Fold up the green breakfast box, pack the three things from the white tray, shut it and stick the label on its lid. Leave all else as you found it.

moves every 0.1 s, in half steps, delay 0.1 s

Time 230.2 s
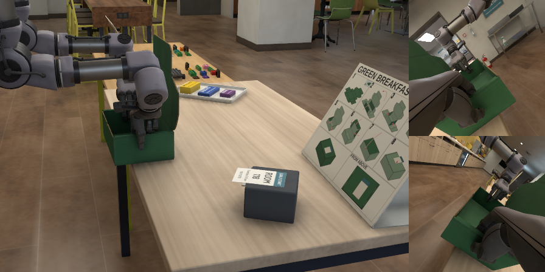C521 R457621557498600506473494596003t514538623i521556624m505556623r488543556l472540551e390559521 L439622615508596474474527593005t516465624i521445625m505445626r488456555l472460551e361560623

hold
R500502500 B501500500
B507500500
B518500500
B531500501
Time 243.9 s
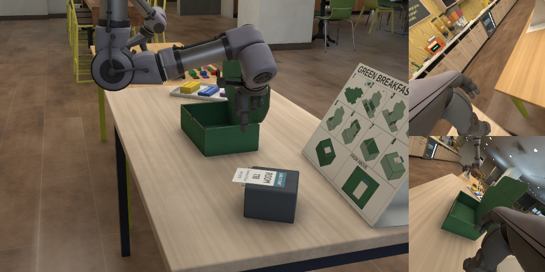C521 R526600548500598518499482598062t515508625i524585626m505585626r489540566l473537559e451559515 L431609761500600500596500473060t515491625i524416625m505416626r489460566l473462559e419508703

B544469466
B543469467
B537473470
B527480478
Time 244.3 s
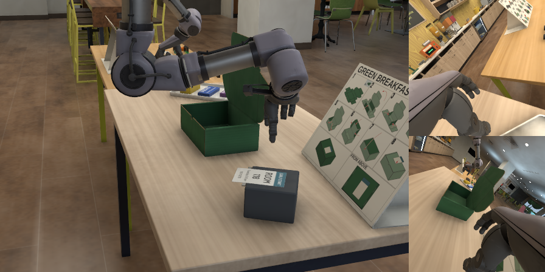C521 R543600527502598518508482598062t515508625i524585626m505585626r489540566l473537559e464559503 L470610749500600500593500463060t515491625i524416625m505416626r489460566l473462559e452508693

B515490488
hold
hold
hold
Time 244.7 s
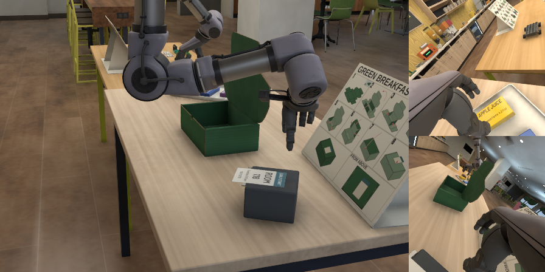C521 R550600518503598517513482598062t515508625i524585626m505585626r489540566l473537559e470559497 L487610743500600500591500459060t515491625i524416625m505416626r489460566l473462559e466508687

hold
hold
hold
hold
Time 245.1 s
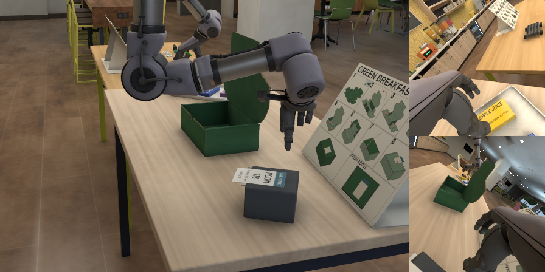C521 R549600518503598517513482598062t515508625i524585626m505585626r489540566l473537559e469559498 L486610743500600500591500460060t515491625i524416625m505416626r489460566l473462559e465508688

hold
L505540504
L509580503
L512586489
L508562494
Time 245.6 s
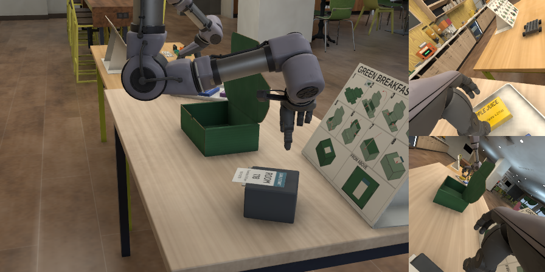C521 R549600519503598517513482598062t515508625i524585626m505585626r489540566l473537559e469559498 L487618744500600500592500460060t515491625i524416625m505416626r489460566l473462559e468522681

L503542501
L501534497
L501522497
L500508500
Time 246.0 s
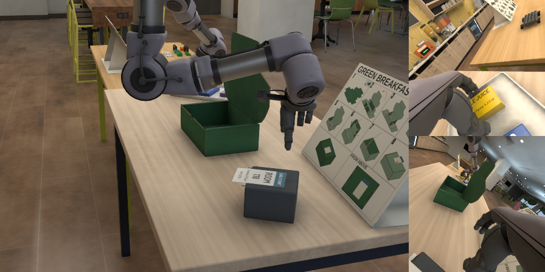C521 R549600518503598517513483598062t515508625i524585626m505585626r489540566l473537559e469559498 L488629743500600500591500460060t515491625i524416625m505416626r489460566l473462559e479533672

hold
hold
Li500501500m500501500
Lt500496500i500505500m500505500
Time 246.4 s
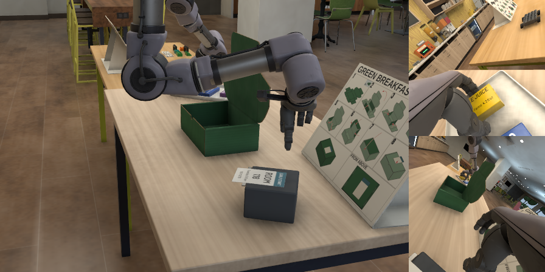C521 R549600518503598517513482598062t515508625i524585626m505585626r489540566l473537559e469559498 L488630743500600500591500459060t515491625i524416625m505416626r489460566l473462559e480534671

Lm500505500
Lt500495500i500505500m500505500
Lt500496500i500505500m500505500
Lt500496500i500505500m500505500
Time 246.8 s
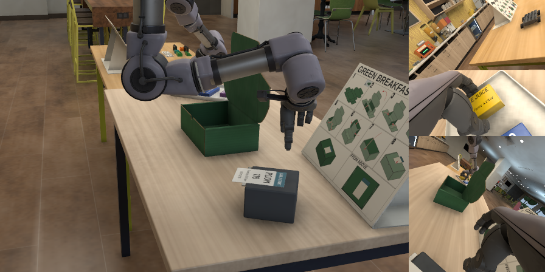C521 R549600518503598517513482598062t515508625i524585626m505585626r489540566l473537559e469559498 L488630743500600500591500460050t515486625i523421625m505421626r489460566l473462559e480534671

Lt500496500i500505500m500506500
Lt500499500i500501500m500501500
Lt500494499i500502500m500502499r500500499
Lt500489498i500504499m500504498r500500497l500500497
Lt501486498i500505499m500506498
Lt501488498i500506499r500500497
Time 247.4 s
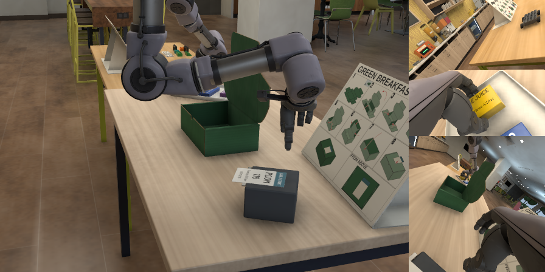C521 R549600518503598517513482598062t515508625i524585626m505585626r489540566l473537559e469559498 L488630743500600500591500460044t515483624i523425625m505425625r489460564l473462557e480534671

Lt501487498i499507499m500508498r500500497l500500498
Lr500500497l500500498
Lr500500497l500500498
hold
Lr500499497l500499498
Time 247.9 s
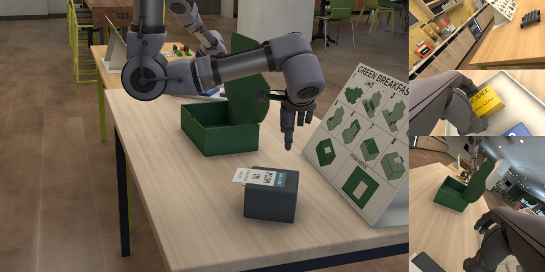C521 R549600518503598517513482598062t515508625i524585626m505585626r489540566l473537559e469559498 L488630743500600500591500460042t515483624i523425625m505425625r489460560l473462554e480534671

hold
L499498503
Lr500499499l500499498
hold
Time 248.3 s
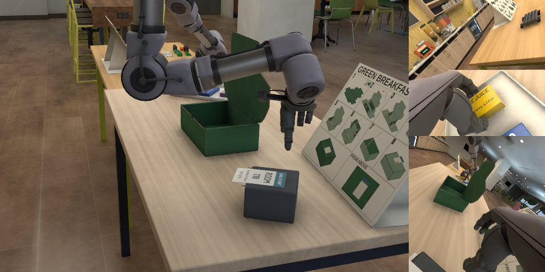C521 R549600518503598517513482598062t515508625i524585626m505585626r489540566l473537559e469559498 L488630743500600500591500459042t515483624i523425625m505426625r488459557l473461552e481534671

L500500500
Lr500499499l500499500
L500494500
L501478502
L498454504
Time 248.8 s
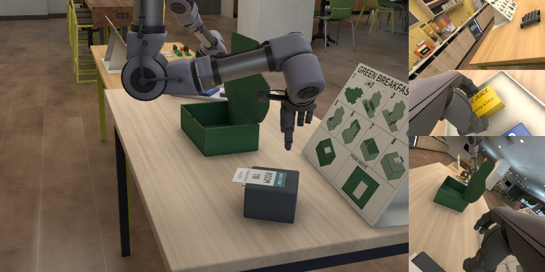C521 R549600518503598517513482598062t515508625i524585626m505585626r489540566l473537559e469559498 L488629743500600500591500460042t515483624i523425625m505426625r488458556l472460551e480534672

L499422506
L499406503
L500414500
L502428499
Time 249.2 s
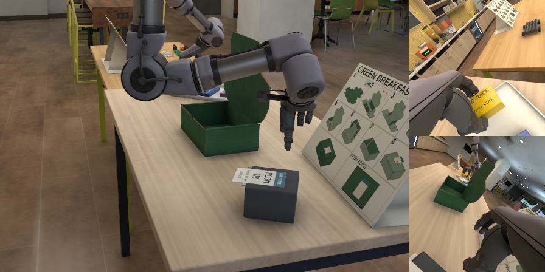C521 R549600518503598517513482598062t515508625i524585626m505585626r489540566l473537559e469559498 L487614744500600501591500459042t515483624i523425625m505426625r488458556l472460551e466517683

L501440497
L501464497
L502488499
hold
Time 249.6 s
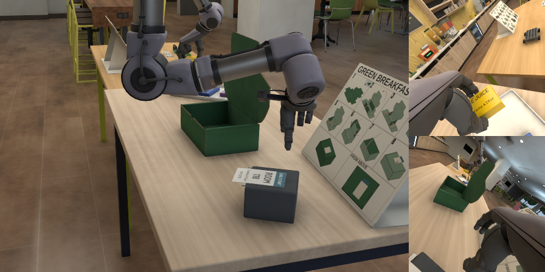C521 R549600519503598518513482598062t515508625i524585626m505585626r489540566l473537559e469559498 L488602744500600501591500459042t515483624i523425625m505426625r488458556l472460551e471493694

hold
hold
hold
B496501499
